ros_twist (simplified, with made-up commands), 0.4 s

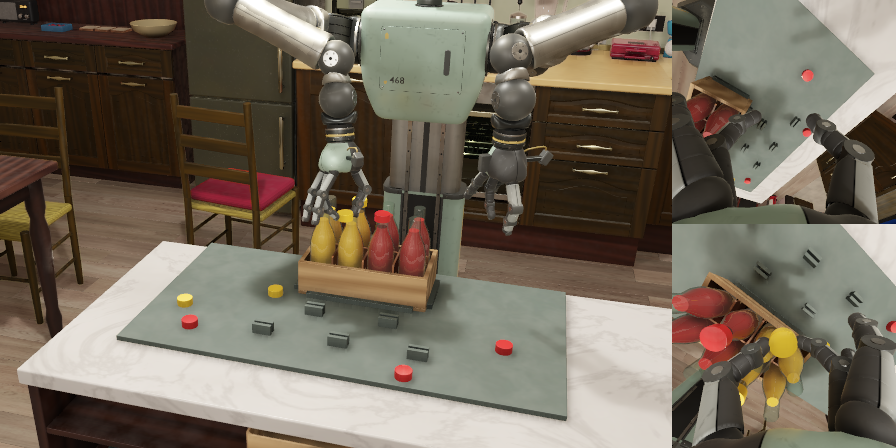R 498 -94 228, 19 12 -97, 65 -76 3, 26, tips 0 -24 144, 23 78 145, 0 20 146, -23 78 145. L 542 223 269, 0 0 -100, 88 47 0, 52, tips 0 36 145, 23 -102 129, 0 -34 147, -23 -102 129. Base. Camera 1870 228 824, -89 -22 -41, -25 97 1

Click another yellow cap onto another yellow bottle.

right_twist: {linear: {x: -0.125, y: -0.007, z: 0.062}, angular: {x: -0.01, y: 0.01, z: 0.10}}
right_gripper: {position: 0.011}
right_thumb: {thumb_x: 0.000, thumb_y: 0.000, thumb_z: 0.000}
right_index: {index_x: 0.000, index_y: 0.000, index_z: 0.000}
right_middle: {middle_x: 0.000, middle_y: 0.000, middle_z: 0.000}
right_ring: {ring_x: 0.000, ring_y: 0.000, ring_z: 0.000}
left_twist: {linear: {x: 0.000, y: 0.000, z: 0.000}, angular: {x: 0.00, y: 0.00, z: 0.00}}
left_gripper: {position: 0.053}
left_thumb: {thumb_x: 0.000, thumb_y: 0.000, thumb_z: 0.000}
left_index: {index_x: 0.000, index_y: 0.000, index_z: 0.000}
left_middle: {middle_x: 0.000, middle_y: 0.000, middle_z: 0.000}
left_ring: {ring_x: 0.000, ring_y: 0.000, ring_z: 0.000}
cmd_vel: {linear: {x: 0.000, y: 0.000}, angular: {z: 0.000}}
